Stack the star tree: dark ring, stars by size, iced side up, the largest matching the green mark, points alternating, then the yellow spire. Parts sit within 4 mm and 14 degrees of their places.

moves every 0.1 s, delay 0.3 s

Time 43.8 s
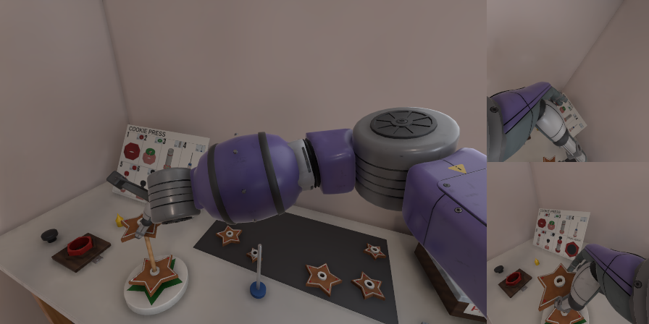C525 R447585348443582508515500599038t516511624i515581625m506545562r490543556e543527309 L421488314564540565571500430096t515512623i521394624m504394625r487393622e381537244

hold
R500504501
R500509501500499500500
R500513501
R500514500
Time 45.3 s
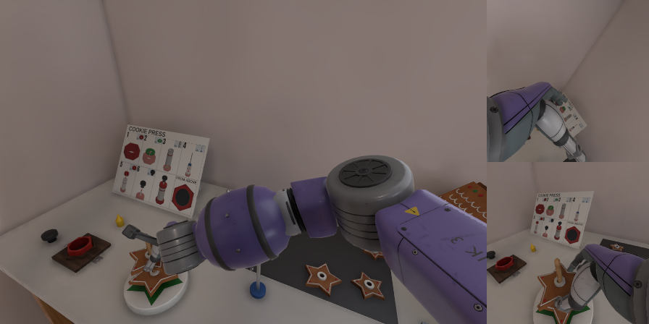C525 R447611348443582508514500599038t516511624i515582625m506545562r490543556e540544309 L421489314564540565571500430096t515512623i521394624m504394625r487393622e381537243

R500504500
hold
hold
Rt500511499i501488499
Rt500504500i500496500
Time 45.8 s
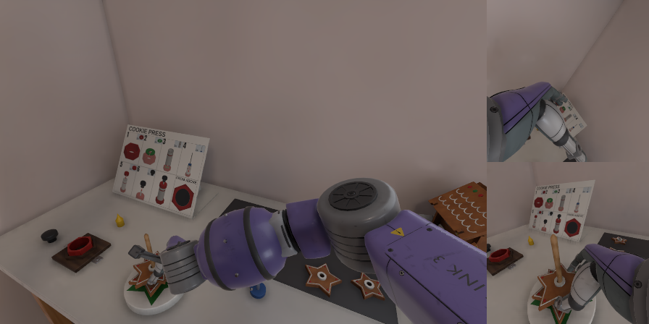C525 R447620348443582508514500599038t516511624i515582625m506545562r490543556e538550308 L421489314564540565571500430096t515512623i521394624m504394625r487393622e381537244

Rt500499500i500501500
Rt500499500i500501500
Rt500498500i500502500
Rt500498500i500502500
Rt500495500i500505500m500499502r500499502
Rt500496500m500499505r500499505
Rt499498500m500499506r500498507
Rm500500506r500498506
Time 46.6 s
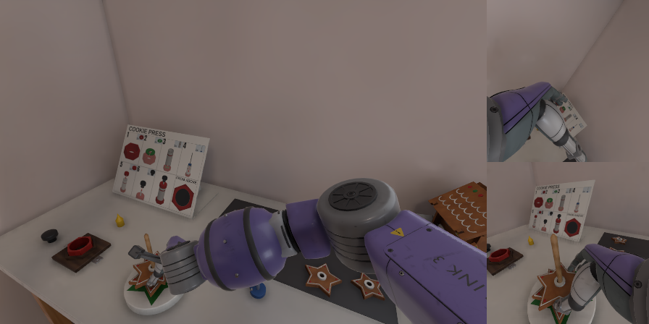C525 R447620348443582508514500599042t516508624i515585625m506545563r490543556e538550308 L421489314564540565571500430096t515512623i521394624m504394625r487393622e381537244

R501499500m500500506r500499505
R505492500m500500505
R511483499r500500502
R519476500501500501500
R526474501501500502500m500500501r500500501e531480503
